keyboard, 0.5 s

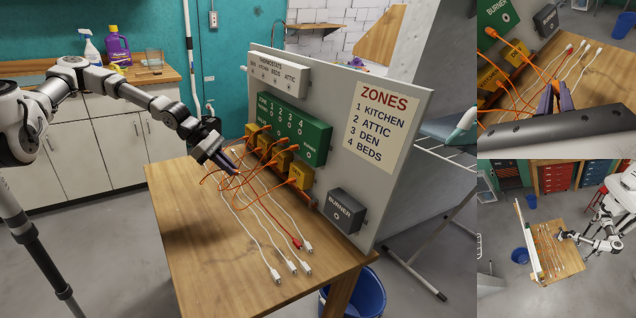R -21 421 633, 71 66 -25, -34 0 -94, 13. Base. Camera 585, 0 52 85, 100 0 0

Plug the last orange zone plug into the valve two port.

> d32 r28 w64 q21 x13
